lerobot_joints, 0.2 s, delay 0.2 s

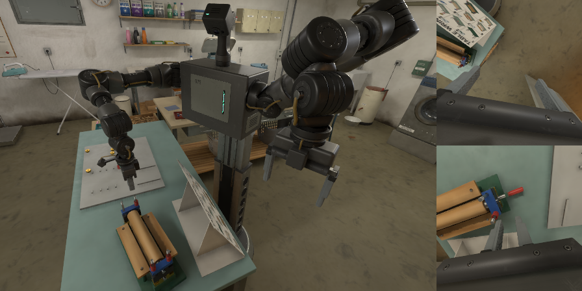R joints 92 17 -112 103 -69 -2 16, 484 -127 1037, 0 0 -100, -36 -93 0, 25. L joints -17 136 18 105 -71 40 126, 427 487 1355, 0 0 -100, 0 100 0, 110. Torso joints 918. Base. Camera 814 564 1668, -69 -51 -52, -61 79 5
{"right_j1.pos": 92.3, "right_j2.pos": 16.9, "right_j3.pos": -111.6, "right_j4.pos": 102.7, "right_j5.pos": -69.1, "right_j6.pos": -2.3, "right_j7.pos": 16.1, "right_grip.pos": 23, "left_j1.pos": -16.7, "left_j2.pos": 135.7, "left_j3.pos": 17.9, "left_j4.pos": 105.2, "left_j5.pos": -71.3, "left_j6.pos": 40.1, "left_j7.pos": 126.3, "left_grip.pos": 100, "t1.pos": 918.3, "forward.pos": 0.0, "left.pos": 0.0, "turn_left.pos": 0.0}

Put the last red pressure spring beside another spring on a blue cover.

{"right_j1.pos": 88.4, "right_j2.pos": 33.9, "right_j3.pos": -115.3, "right_j4.pos": 113.0, "right_j5.pos": -66.2, "right_j6.pos": -11.2, "right_j7.pos": 29.3, "right_grip.pos": 25, "left_j1.pos": -16.6, "left_j2.pos": 135.7, "left_j3.pos": 17.8, "left_j4.pos": 105.1, "left_j5.pos": -71.3, "left_j6.pos": 40.1, "left_j7.pos": 126.1, "left_grip.pos": 100, "t1.pos": 917.7, "forward.pos": 0.0, "left.pos": 0.0, "turn_left.pos": 0.0}
